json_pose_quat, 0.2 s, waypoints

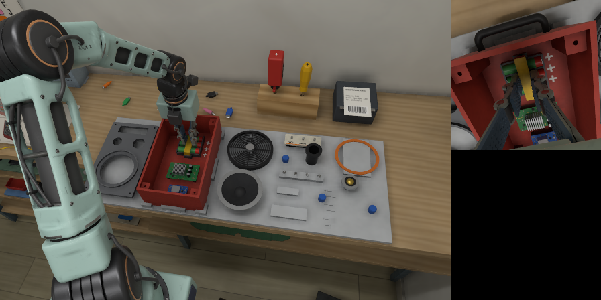R 515 21 63, 0 0 -100, -2 -100 0, 17. Base. Camera -47 -259 862, 55 17 -82, 17 -98 -9
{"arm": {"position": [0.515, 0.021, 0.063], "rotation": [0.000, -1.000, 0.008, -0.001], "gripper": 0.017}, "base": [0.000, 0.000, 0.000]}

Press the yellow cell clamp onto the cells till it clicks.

{"arm": {"position": [0.515, 0.021, 0.066], "rotation": [0.003, -1.000, 0.008, 0.003], "gripper": 0.027}}
